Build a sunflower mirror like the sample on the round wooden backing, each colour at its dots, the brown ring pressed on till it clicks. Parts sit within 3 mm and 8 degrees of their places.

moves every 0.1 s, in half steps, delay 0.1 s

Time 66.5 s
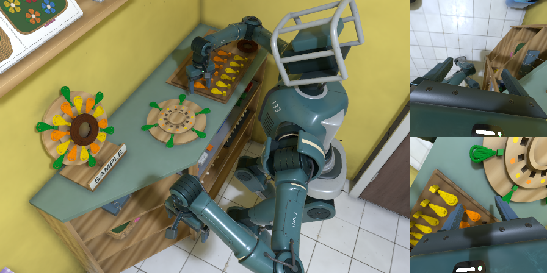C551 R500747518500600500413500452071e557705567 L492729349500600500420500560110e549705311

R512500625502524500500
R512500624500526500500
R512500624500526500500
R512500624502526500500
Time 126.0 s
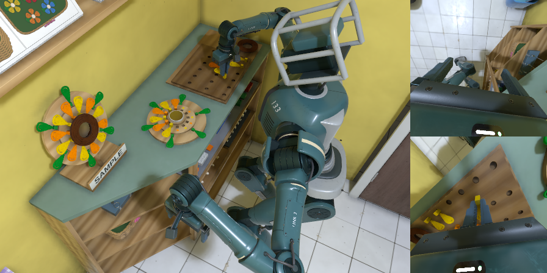C551 R524744531500600500420500440010e584701575 L492729349500600500420500560110e549705311

R410500409498562500500
R410500409500562502500
R408500409500562502500
R410500411498562502500
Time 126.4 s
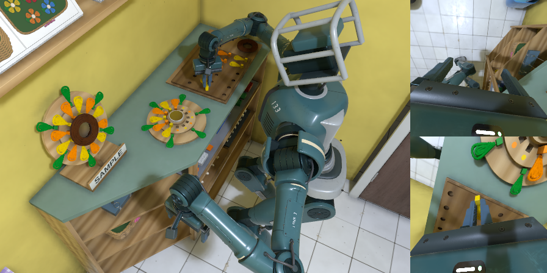C551 R502744509501600501401501486010e549702562 L492729349500600500420500560110e549705311

R415502416498564500500
R424502425498560500500
R445508445498546502500
R466514468500530502500
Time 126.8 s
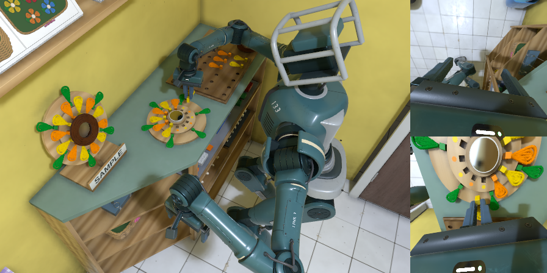C551 R487744494501600500403501525010e535702550 L492729349500600500420500560110e549705311

R482512488
R494506497498504500500
hold
hold
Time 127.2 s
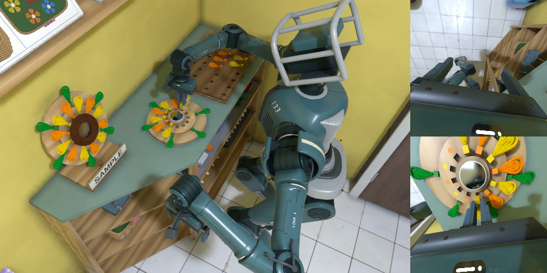C551 R482746490500600500407500538010e532703545 L492729349500600500420500560110e549705311

R500508500
R500518500
R500520500
R500518500
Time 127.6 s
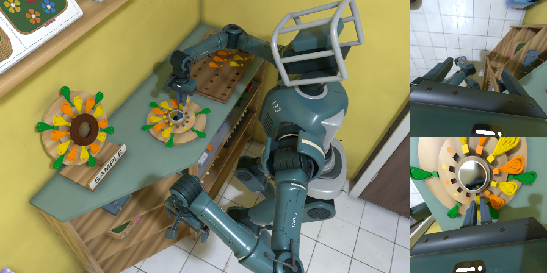C551 R482748490500600500407500538010e532704545 L492729349500600500420500560110e549705311

R500514500
R500510500
R500508500
R500510500
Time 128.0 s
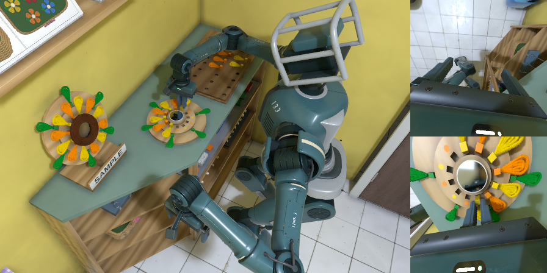C551 R482751489500600500407500538010e532705546 L492729349500600500420500560110e549705311

R500512500
R500512500500502500500
hold
R500504500
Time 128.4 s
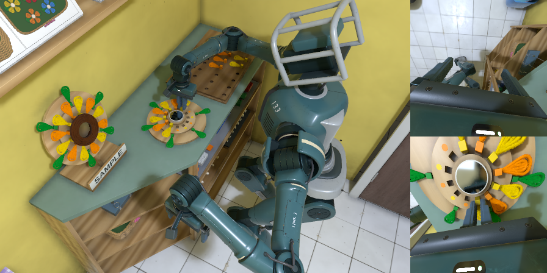C551 R482753489500600500408500538010e532706546 L492729349500600500420500560110e549705311

hold
hold
R500500500
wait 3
R500500500500500500510
R500500500500500500505
hold
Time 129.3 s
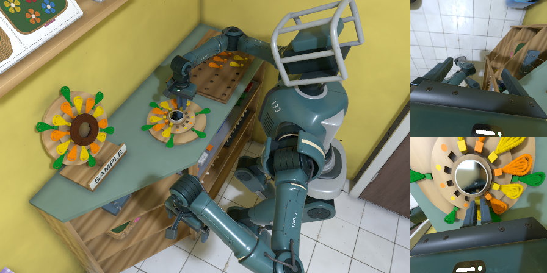C551 R482753489500600500408500539015e532706546 L492729349500600500420500560110e549705311

hold
R500496500
R500488500
R500478500500500500505
R500474500
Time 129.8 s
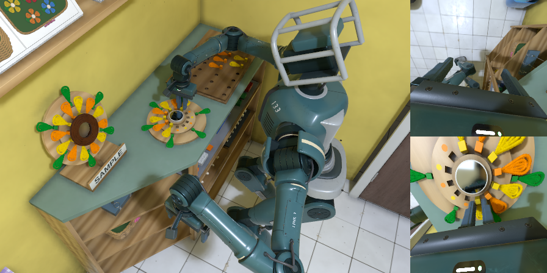C551 R482752489500600500408500539015e532706546 L492729349500600500420500560110e549705311

R503478506500496500500
R510490517500488500500
R521498536502476500500
R536500562502458502500
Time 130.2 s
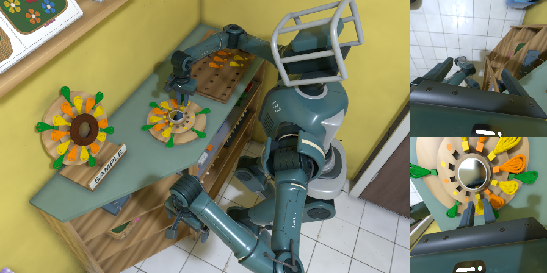C551 R483748492500600500406500533020e534704549 L492729349500600500420500560110e549705311

R549500584500444502500
R557500598500438500500
R559500601502438500500
R559500601502438500500
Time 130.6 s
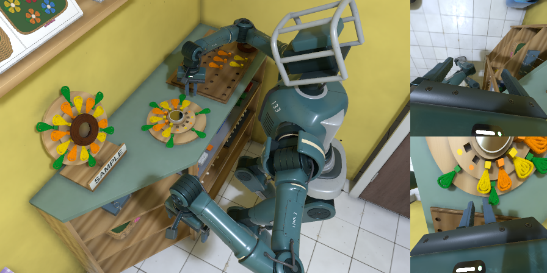C551 R492747507499600500400499499020e546704560 L492729349500600500420500560110e549705311

R561500601502438498500
R559500601502438498500
R559500601502438500500
R559500601502436500500
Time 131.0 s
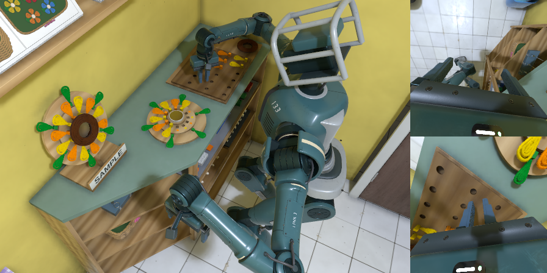C551 R505747529500600500410500455020e567704571 L492729349500600500420500560110e549705311

R559500599502436500500
R555500596502438500500
R549502584502444498500
R536506560502458498500
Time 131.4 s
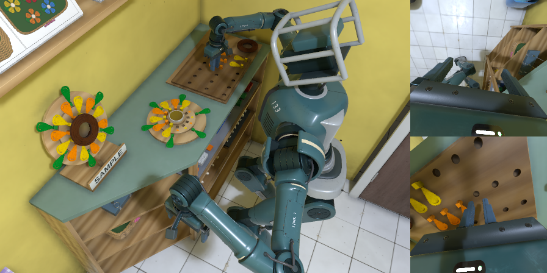C551 R518747550499600500440499420020e589702576 L492729349500600500420500560110e549705311

R518508534500474500500
R508506515
hold
hold
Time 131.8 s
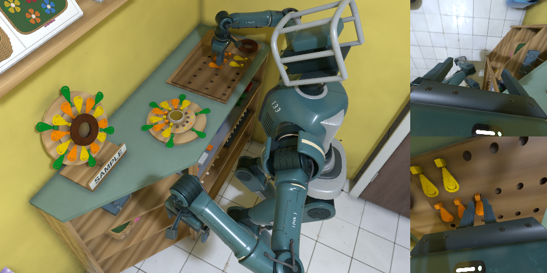C551 R523749558499600499458499409020e597702576 L492729349500600500420500560110e549705311

R500512500
R500522500
R500522500
R500516500
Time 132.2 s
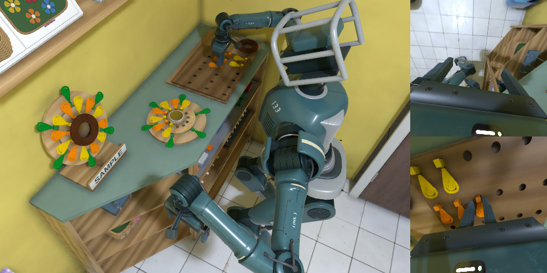C551 R523751558500600500458500409020e597702576 L492729349500600500420500560110e549705311

R500510500
R500506500
hold
hold
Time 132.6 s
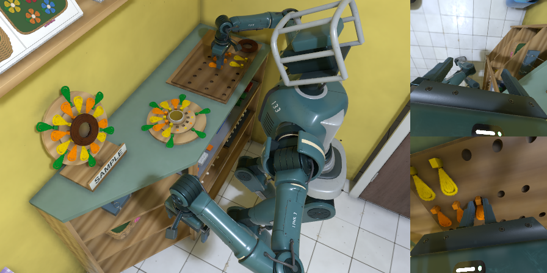C551 R523754558500600500458500409020e597702576 L492729349500600500420500560110e549705311

R500500500502502500480
hold
R500500500500500500500
hold
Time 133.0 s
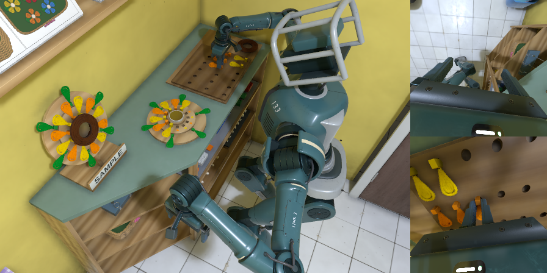C551 R523754558500600500457500410010e597702576 L492729349500600500420500560110e549705311

hold
hold
R500480500
R498462496
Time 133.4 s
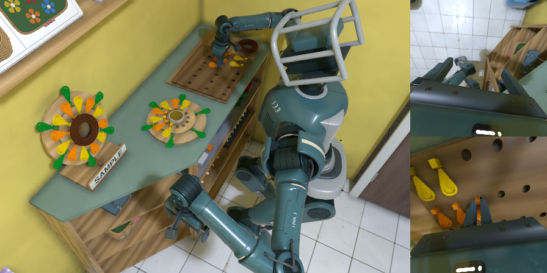C551 R523753558500600500457500410010e597702576 L492729349500600500420500560110e549705311

R494458485500508500500
R486466470500520500500
R473476443500540498500e450498500
R459484417498558498500e427498497
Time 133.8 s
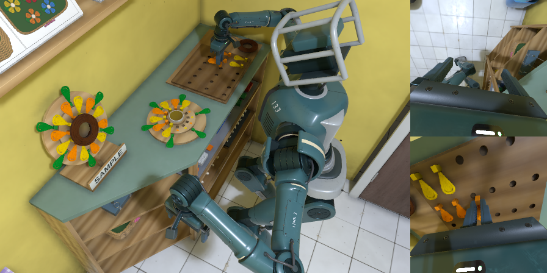C551 R521745554500600500448500415010e594702576 L492729349500600500420500560110e549705311

R451492399498576500500
R450498393498588500500
R448498392498594500500
R448500392498596500500
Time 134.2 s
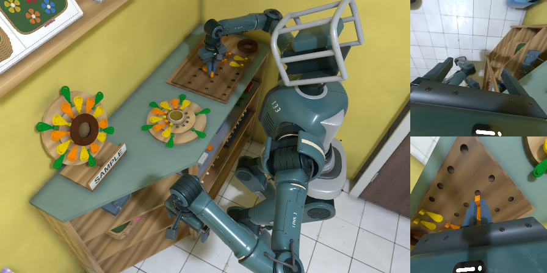C551 R511744533500600500410501456010e576702574 L492729349500600500420500560110e549705311

R448500392498598500500
R450500391498598500500e401494448
R448500392498596500500
R448500392498594500500
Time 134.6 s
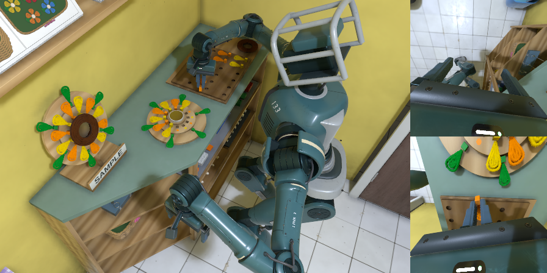C551 R500744510501600500403500525010e554703565 L492729349500600500420500560110e549705311

R450500395498586500500
R456502405498570500500
R467508430500550502500
R479514458500530502500
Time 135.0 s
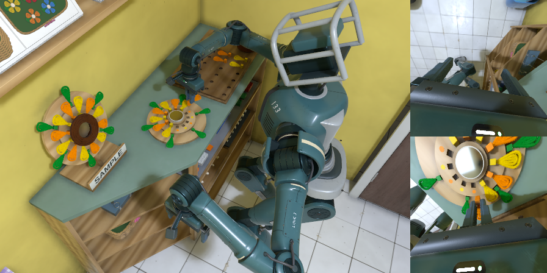C551 R489744489501600500432500573010e536702550 L492729349500600500420500560110e549705311

R492510481498514500500
hold
hold
R500500502
R498502502
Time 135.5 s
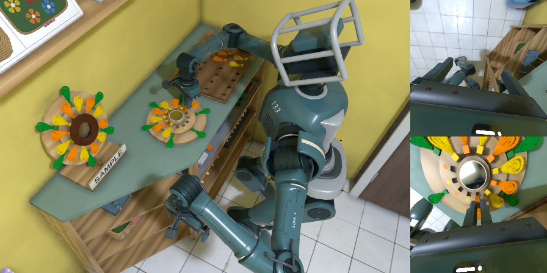C551 R488746485500600500439500579010e532703545 L492729349500600500420500560110e549705311

R498510500
R498518500
R498520500
R500516500
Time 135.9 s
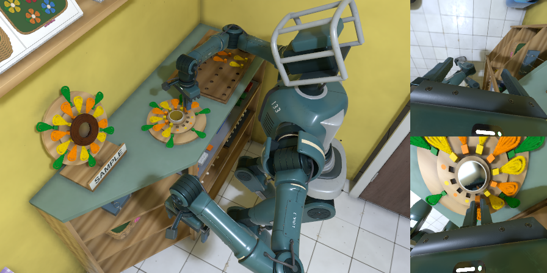C551 R487748485500600500439500579010e532704545 L492729349500600500420500560110e549705311

R500512500
R500510500
R500510500
R500510500
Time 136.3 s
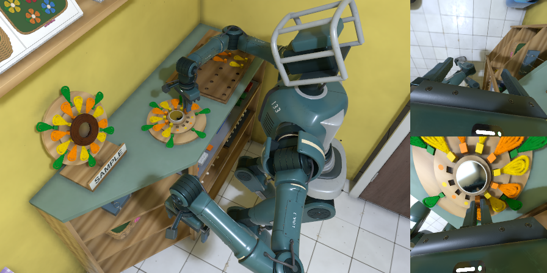C551 R487751485500600500439500579010e532705546 L492729349500600500420500560110e549705311

R500512500
R500512500
R500508500
hold
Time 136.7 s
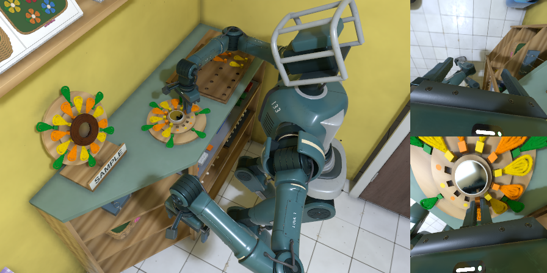C551 R487753485500600500439500579010e532706546 L492729349500600500420500560110e549705311

hold
R500500500
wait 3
R500500500500500500510
R500500500500500500505
hold
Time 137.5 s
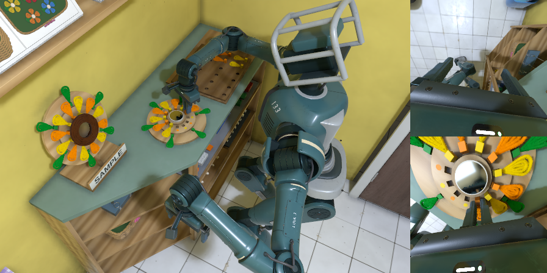C551 R487753485500600500439500579017e532706546 L492729349500600500420500560110e549705311

hold
R500496500
R500488500
R500480500500502500505
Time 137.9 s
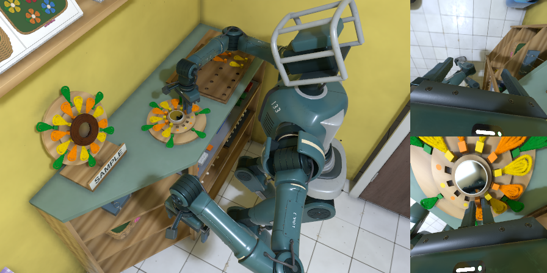C551 R487752485500600500439500579015e532706546 L492729349500600500420500560110e549705311

R500476500
R502478504502496500500
R512486515500488502500
R526496533500474502500
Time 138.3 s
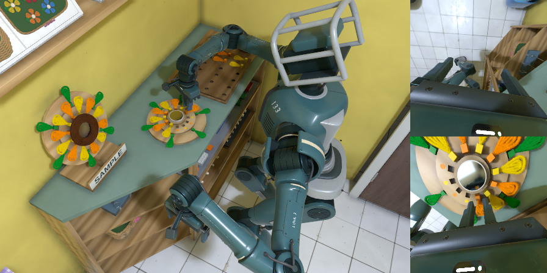C551 R488747486500600500436500577020e533704547 L492729349500600500420500560110e549705311

R546500559500456500500
R561502579500440500500
R572500592502430500500
R577500597502424500500
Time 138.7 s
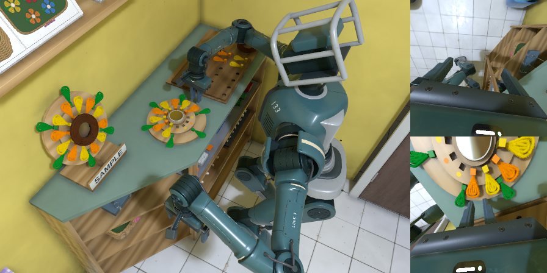C551 R498748499499600500415500552020e542704556 L492729349500600500420500560110e549705311

R577500599502422500500
R579500599502424500500
R579500599502424498500
R577500599502422498500
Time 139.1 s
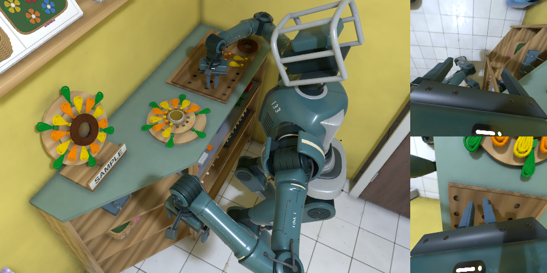C551 R517747522499600500400499492020e573704573 L492729349500600500420500560110e549705311

R577500601502422500500
R577500601502424500500
R579500601502424498500
R577500597502424498500
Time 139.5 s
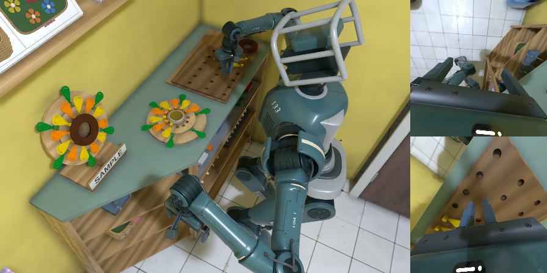C551 R532748541500600500416500445020e595702576 L492729349500600500420500560110e549705311

R570500590502428500500
R560502577502438500500
R543506555502456500500e558498482
R524508531502474500500e529502488
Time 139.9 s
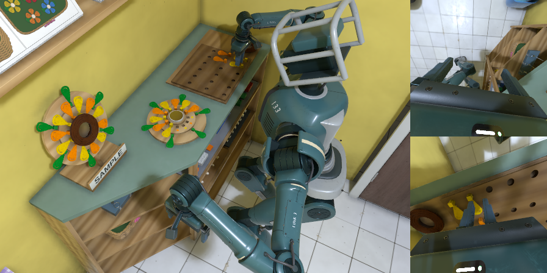C551 R546748558500600500451500413020e619697571 L492729349500600500420500560110e549705311

R508506513
R502504504
R500500500
hold
R500504500
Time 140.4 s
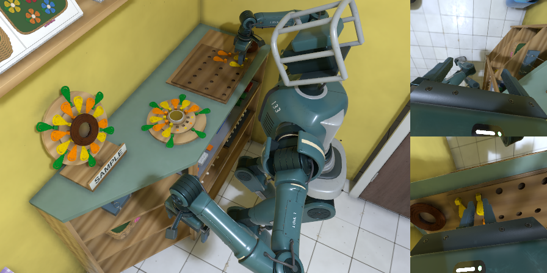C551 R548749561500600500457500410020e623698570 L492729349500600500420500560110e549705311

R500514498
R500520498
R500520498
R500514500500502500500
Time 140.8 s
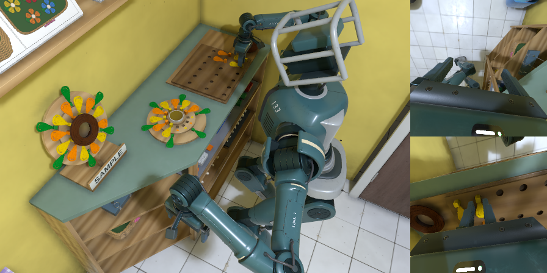C551 R548752561500600500457500410020e623697570 L492729349500600500420500560110e549705311

R500508500
R500504500
hold
hold
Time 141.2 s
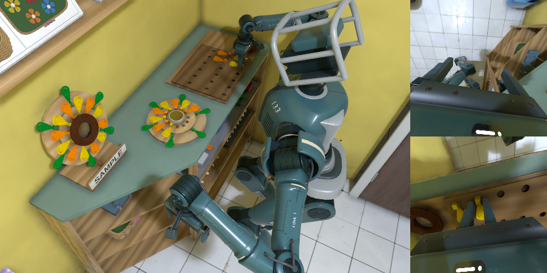C551 R548754561500600500457500410020e623697570 L492729349500600500420500560110e549705311

R500500500500500500480
hold
hold
hold
hold
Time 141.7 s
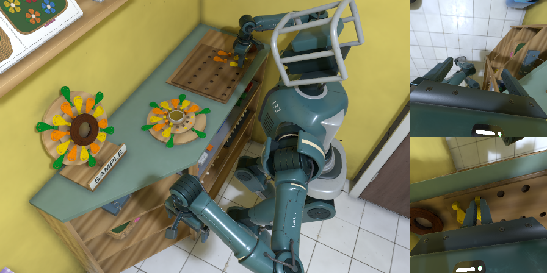C551 R548754561500600500457500410010e623697570 L492729349500600500420500560110e549705311

hold
R500482500
R500462498
R493458489500508500500
R480466472500520500500
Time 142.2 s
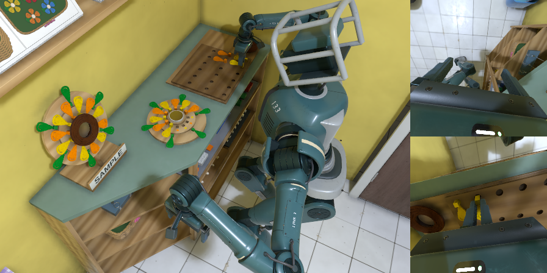C551 R548748560500600500456500410010e622697570 L492729349500600500420500560110e549705311

R463476446498540498500
R448484424498558500500
R438492413498572500500
R438498409498582500500
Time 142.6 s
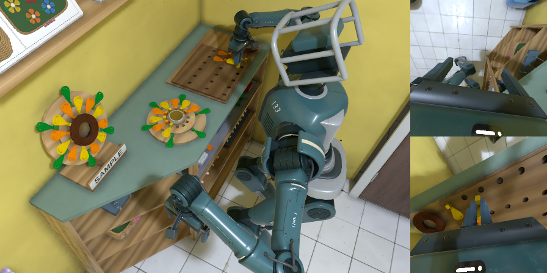C551 R541744550500600500434500425010e612699573 L492729349500600500420500560110e549705311

R438500409498586500500
R438500409498588500500e379510497
R436500409498590500500e377502487
R436500409498590500500
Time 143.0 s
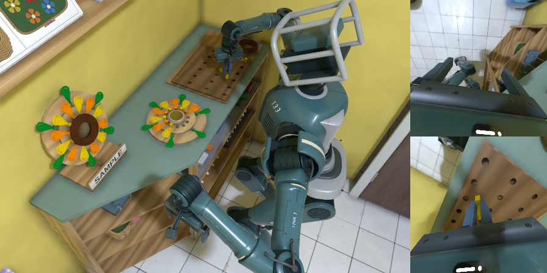C551 R527744531500600500403501476010e587702575 L492729349500600500420500560110e549705311

R438500409498588500500
R438500409498588500500
R438500411498588500500
R436500409498588500500
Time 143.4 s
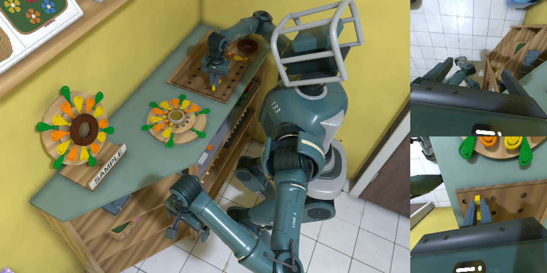C551 R514744512501600500408501539010e561702569 L492729349500600500420500560110e549705311

R436500409500588500500
R438500409500588500500
R438500411500580502500
R441502417498568502500
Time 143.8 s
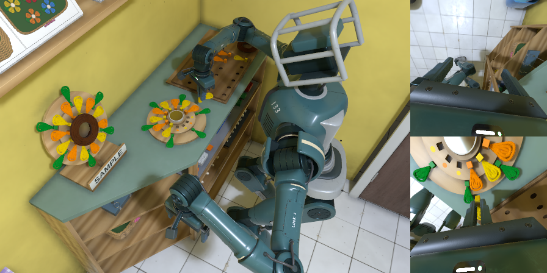C551 R500744493501600500450500586010e541702555 L492729349500600500420500560110e549705311

R456508437498548502500
R473514461498530500500
R488510483500514500500
R498504496500506500500
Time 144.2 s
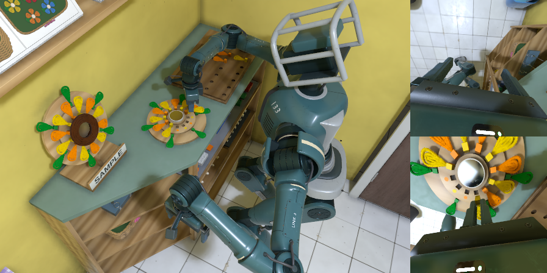C551 R491745479500600500485500599010e530702543 L492729349500600500420500560110e549705311

R500500500
hold
hold
R498508500
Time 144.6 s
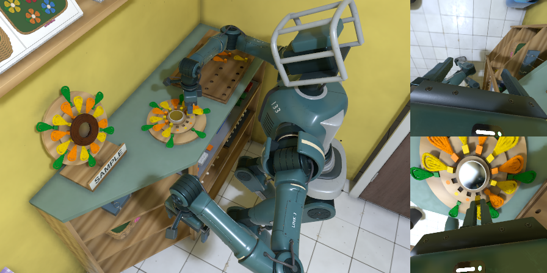C551 R490746479500600500487500599010e530703542 L492729349500600500420500560110e549705311

R498516500
R498520500
R500516500
R500514500
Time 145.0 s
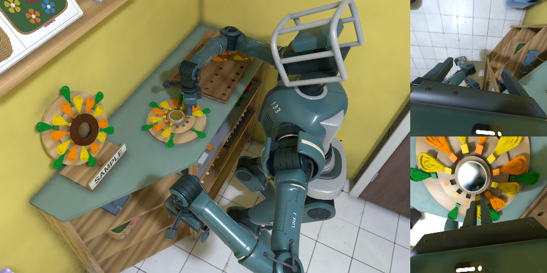C551 R490749479500600500487500599010e530704542 L492729349500600500420500560110e549705311

R500510500
R500510502
R500510502
R500512500
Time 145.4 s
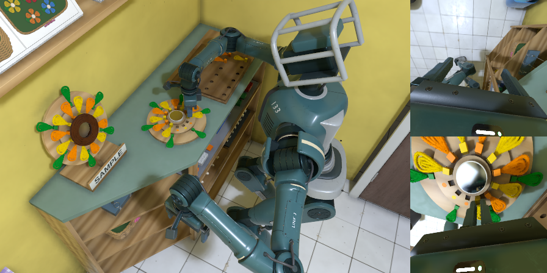C551 R490751479500600500487500599010e530705542 L492729349500600500420500560110e549705311

R500512500
R500508500
hold
hold
R500500500
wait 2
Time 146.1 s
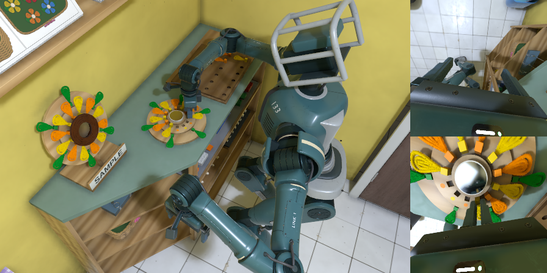C551 R490753479500600500487500599010e530706542 L492729349500600500420500560110e549705311

hold
R500500500500500500510
R500500500500500500505
hold
hold
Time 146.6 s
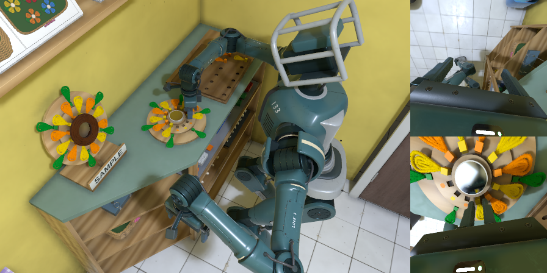C551 R490753479500600500487500599015e530706542 L492729349500600500420500560110e549705311

R500496500
R500488500
R500478500500500500505
R500476500
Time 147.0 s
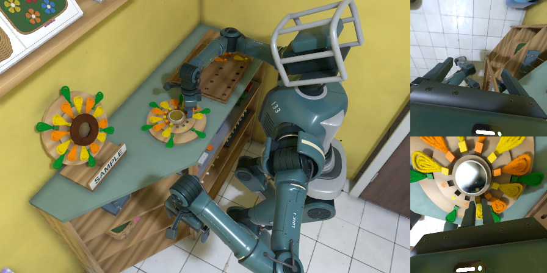C551 R490750479500600500487500599020e530705542 L492729349500600500420500560110e549705311

R502480504500496500500
R506490517500488500500
R515496538500474500500
R529500569500456500500
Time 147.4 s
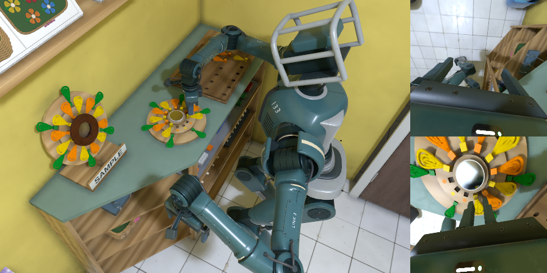C551 R491748483500600500478500598020e532704546 L492729349500600500420500560110e549705311

R538500590500438502500
R541500600500424502500
R541500600502414500500
R541500600502412500500
